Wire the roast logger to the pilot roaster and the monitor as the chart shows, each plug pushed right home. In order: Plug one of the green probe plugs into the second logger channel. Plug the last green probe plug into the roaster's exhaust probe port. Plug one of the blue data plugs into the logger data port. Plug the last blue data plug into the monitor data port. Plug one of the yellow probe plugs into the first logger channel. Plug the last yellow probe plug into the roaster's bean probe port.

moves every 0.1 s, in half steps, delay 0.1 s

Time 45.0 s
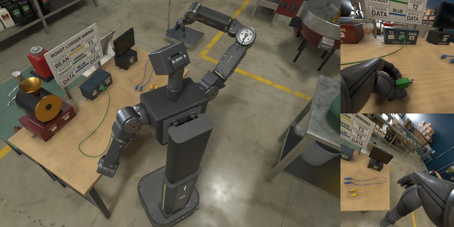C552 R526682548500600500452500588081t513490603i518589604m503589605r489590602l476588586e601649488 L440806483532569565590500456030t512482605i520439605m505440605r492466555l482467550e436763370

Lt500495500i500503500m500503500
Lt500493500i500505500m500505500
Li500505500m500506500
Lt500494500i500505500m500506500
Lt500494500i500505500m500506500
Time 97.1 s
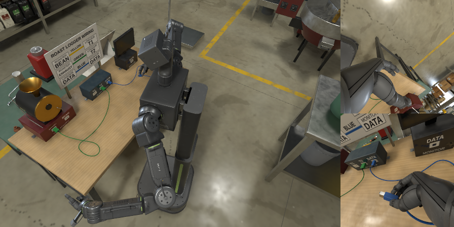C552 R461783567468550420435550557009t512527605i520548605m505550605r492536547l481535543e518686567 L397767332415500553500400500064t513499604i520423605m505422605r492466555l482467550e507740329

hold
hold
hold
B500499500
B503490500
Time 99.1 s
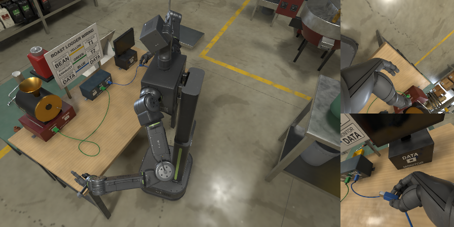C552 R460783595467549419436552557009t513527605i520548605m505549605r492536547l481535543e516686594 L396767359415500553500400501064t513499604i520423605m505422605r492466555l482467550e506740356

R500498502504504501500
R496498509505510503500
R491498520511520507500
R487496528515528508500
R484494533519536509500
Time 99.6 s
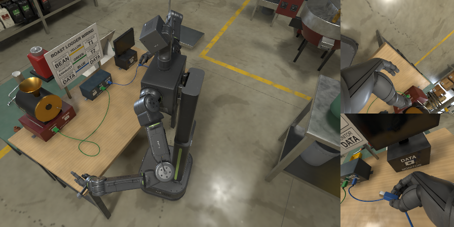C552 R458783598458552425441547566009t513527605i520548605m505549605r492536547l481535543e520686594 L396767359415500553500400500064t513499604i520423605m505422605r492466555l482467550e506740356

R483494535520540509500
R481494537519542509500t502515495i498492497m499493496
R481496537517544506500t503517495i498491497m499492496
R481498537512544503500t503518494i498490496m499491496
R482498533508546500500t503519493
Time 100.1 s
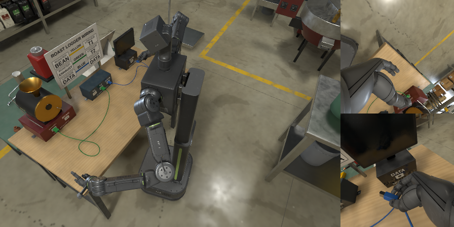C552 R454782607436557449462534586009t513527605i520548606m505549605r492536547l481535543e529689593 L396767359415500553500400500064t513499604i520423605m505422605r492466555l482467550e506740356

R482498533505546497500m500492496
R484500533501546496500
R486502532496546493500
R489502530492546492500
R493502529486546490500e458480504
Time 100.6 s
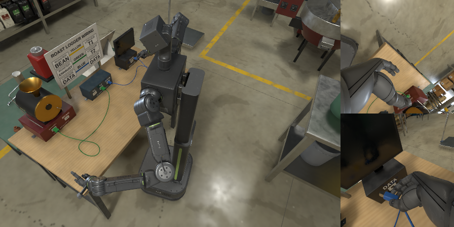C552 R450782614425560472493535593009t513527605i521548605m505549605r492536547l481535543e527689593 L396767359415500553500400500064t513499604i520423605m505422605r492466555l482467550e506740356

R496504526481544491500e427462503
R498506518475538492500t501514496i498492497m500494497e408450499
R497508514471534493500t501515495i497491497e402454495
R496508509466530494500t502517494i497490496m499493496e422462492
R500508510462528495500t502520493m499492496e450480494
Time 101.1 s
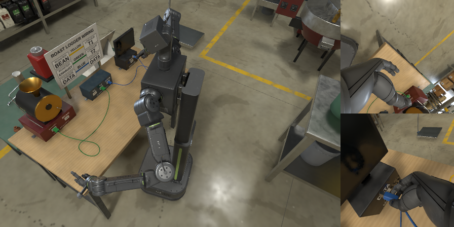C552 R449783619422560482520551584009t513527605i520548606m506549605r492536547l481535543e511681593 L396767359415500553500400500064t513499604i520423605m505422605r492466555l482467550e506740356

R503508507460524497500t502517495m499493497
R504508507457520498500t502515496i499492497m500494498
R505508505456516502500t502514496m500495498
R503508503455512506500t502516495m499493497
R506508499455508508500t502518493i498491496m499492496e566550508
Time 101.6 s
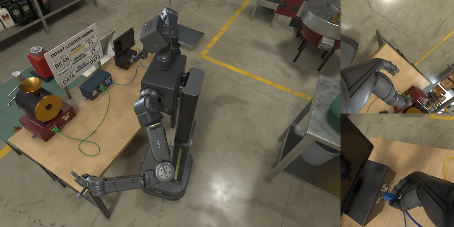C552 R449785620419554476531574560009t512527605i520548605m506549605r492536547l481535543e512683593 L396767359415500553500400500064t513499604i520423605m505422605r492466555l482467550e506740356

R509506498456504510500t502520493i498490496e568560506
R514506495456502512500e569566502
R514506493457500516500e562572498
R513510489456496520500
R511514488460494523500e563608486
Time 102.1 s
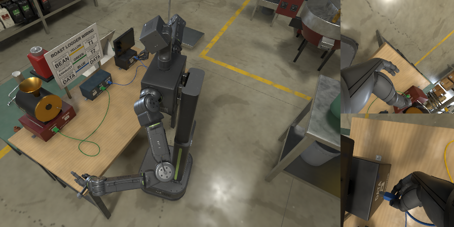C552 R450786619414536463524591533009t512527605i520548605m505549605r492536547l481535543e526697594 L396767359415500553500400500064t513499604i520423605m505422605r492466555l482467550e506740356

R515524489461494526500e562634474
R517532490463494526500e550646463
R514538491465494527500e522644458
R504542491470494524500
R491540496477496519500
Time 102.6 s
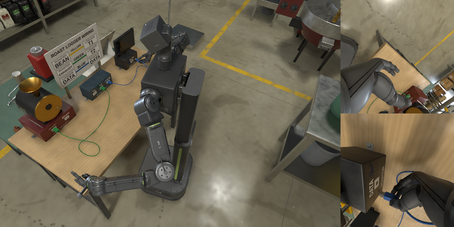C552 R453791617412508453505600507009t512527605i520548605m505549605r492536547l481535543e534725587 L397767359415500553500400500064t513499604i520423605m505422605r492466555l482467550e506740356

R481538502485496513500
R478530507
R479520509
R488512507
R495504503t502516494i498491496m500493496
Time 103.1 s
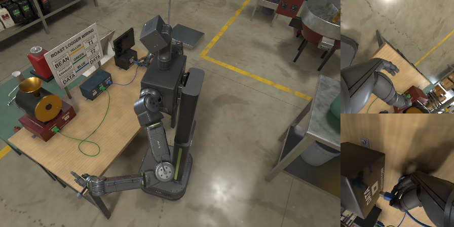C552 R449797618413500450500600500009t512527605i520548605m505549605r492536547l481535543e524736584 L396767359415500553500400500064t513499604i520423605m505422605r492466555l482467550e506740356

Rt502514496i498492497m500494497
hold
hold
hold
R497500503496502499500
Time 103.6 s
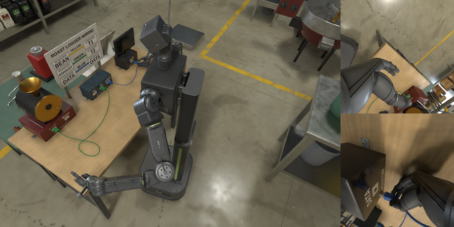C552 R449798618413500451500600501009t512527605i520548605m506549605r492536547l481535543e524736584 L396767359415500553500400500064t513499604i520423605m505422605r492466555l482467550e506740356

R492502506490502498500
R486504509488502497500
R482504508488500497500
R481502510
R484500508496500499500
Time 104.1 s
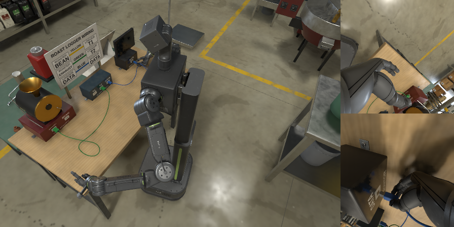C552 R446798620413498452501600494009t512527605i520548605m506549605r492536547l481535543e516739583 L396767359415500553500400500064t513499604i520423605m505422605r492466555l482467550e506740356

R486498507
R491498504
R493498503t503515495
Rt504517494m499493497
Rt504519493i498491497m499492497
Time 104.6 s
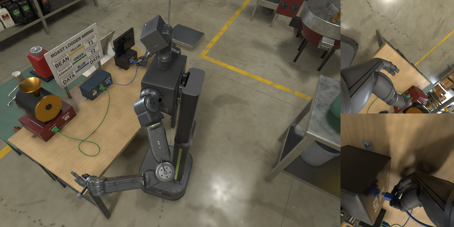C552 R445798621413498452501600493009t512527605i520548605m506549605r492536547l481535543e512739583 L396767359415500553500400500064t513499604i520423605m505422605r492466555l482467550e506740356

Rt504520492i498490496m499492496
Rt504519493
hold
Rt504524490i498487495m500489495
R498498501t504525490
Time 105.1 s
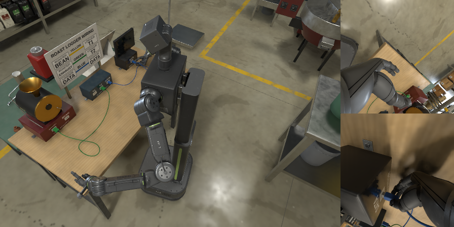C552 R444798621413498452501600493009t512527605i520548605m505549605r492536547l481535543e512739583 L396767359415500553500400500064t513499604i520423605m505422605r492466555l482467550e506740356

R495498505m499489495
R490498506i497487494
R486496505
R486496505t506525489
R486496505
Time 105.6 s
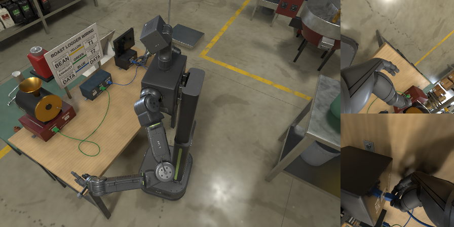C552 R444798621413498451502600493008t510527604i519548605m504549605r492536547l481535543e509739583 L397767359415500553500400500064t513499604i520423605m505422605r492466555l482467550e506740356

R486500505
R485500505
R486498505
R486496505
R486496505
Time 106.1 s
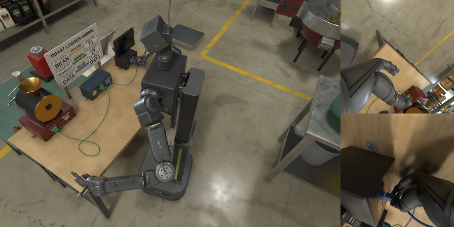C552 R443798622413498451502600493008t510528604i519548605m504549605r492536547l481535543e505739583 L397767359415500553500400500064t513499604i520423605m505422605r492466555l482467550e506740356

R486498505
hold
hold
hold
hold
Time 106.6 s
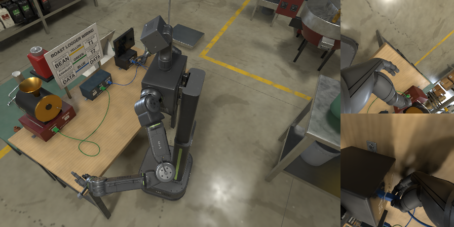C552 R442798622413498451502600493008t509528604i519548605m504549605r492536547l481535543e502738583 L397767359415500553500400500064t513499604i520423605m505422605r492466555l482467550e506740356

R494498501
R499498498
R505498495t509525490
R508498494
R508498494
hold
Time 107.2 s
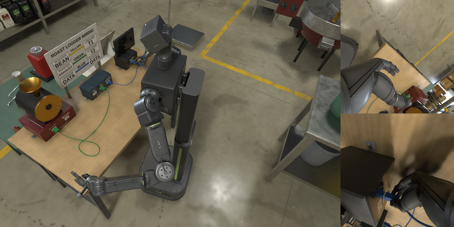C552 R443798622412498452502600493008t512527604i519548605m504549605r492536547l481535543e510739583 L396767359415500553500400500064t513499604i520423605m505422605r492466555l482467550e506740356

hold
hold
Rt504519493i498489496m500492496
Rt501507498i499496499m500497499
Rt500499500i500501500m500501500
Rt500499500m500501500
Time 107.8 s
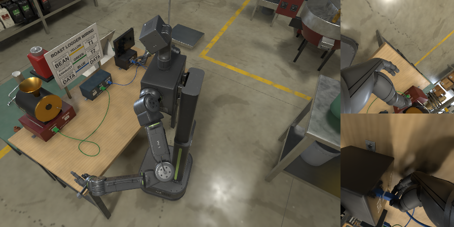C552 R443798621412498452501600493011t513526605i520549606m505550605r492536547l481535543e510739583 L396767359415500553500400500064t513499604i520423605m505422605r492466555l482467550e506740356

Rt500498500i500502500m500502500
Rt500498500i500502500m500502500
Rt500495500i500506500m500505500r500499501l500499501
Rt500493500i500509500m500508500l500500502
Rt500495500r500500504l500499503
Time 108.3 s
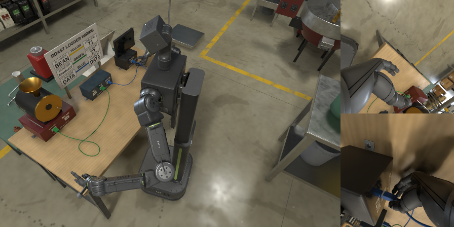C552 R444798621412498452501600493021t513521605i520555606m505555605r492535547l481535543e511739583 L396767359415500553500400500064t513499604i520423605m505422605r492466555l482467550e506740356

Rm501506500r500499504l501498505
Rm501505500r500499506
Rm501505501l500500502
Rr500499504l500500501
R502502500m501505501r500500502l500500501
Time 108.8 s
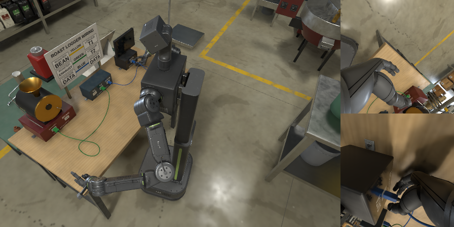C552 R443798621412498452502600493028t512518605i520560606m505559606r492534555l482533548e511739583 L396767359415500553500400500064t513499604i520423605m505422605r492466555l482467550e506740356

R504502501m501505500 Lt500497500i500502500m500503500
R509502504l500500501 L503500505500506502500t500491500i500508500m500508500
R517500506m501505500 L504500511499512506500t500488500i500512500m500512500
R532498512 L506502520496522509500t500488500i500511500m500512500
R545490517m500506500l501500501 L508504529495532513500t500497500i500504500m500505500
R557476520 L509508533494540515500t500493499i499503499m500503499l501500499
